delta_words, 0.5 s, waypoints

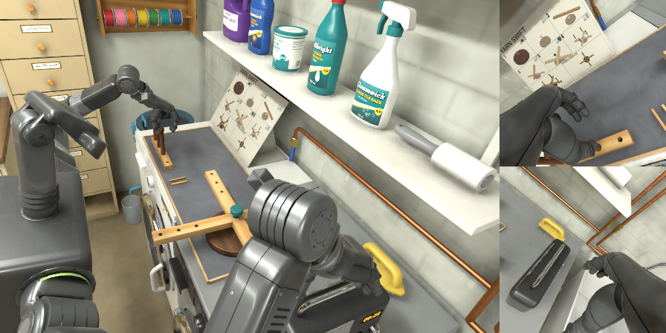R 148 428 310, 0 100 0, 90 0 44, 96, tips 15 -12 123, 21 106 124, 4 106 125, -13 107 122, -28 104 102. L -260 598 1071, 0 100 -1, -83 0 -56, 37, tips 15 -21 125, 24 -73 125, 6 -73 125, -10 -40 66, -21 -39 60. Base. Camera 762, 4 57 82, 100 -8 0

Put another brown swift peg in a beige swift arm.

R right 0 tipaway 0 L left 27 down 38 away 41 ccw 2 open 1t500500500i500500500m500500500r500500500l500500500 B500500500
